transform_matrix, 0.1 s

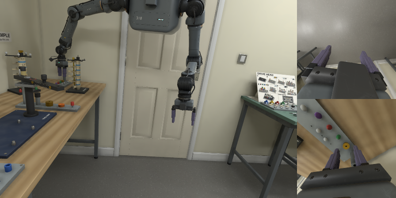R -47 -786 894, 0 0 -100, -15 -99 0, 44. L 272 301 841, 0 11 -99, -5 -99 -11, 94. Base. Camera 1177 339 1213, -92 -25 -29, -29 95 11
right matrix: 0.988 -0.152 0.002 -0.047 -0.152 -0.988 0.001 -0.786 0.002 -0.001 -1.000 0.894; gripper: 0.044
left matrix: 0.999 -0.051 0.003 0.272 -0.051 -0.993 0.106 0.301 -0.002 -0.106 -0.994 0.841; gripper: 0.094
base: 0.000 0.000 0.000

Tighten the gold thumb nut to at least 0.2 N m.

right matrix: 0.988 -0.152 0.002 -0.047 -0.152 -0.988 0.002 -0.786 0.002 -0.002 -1.000 0.894
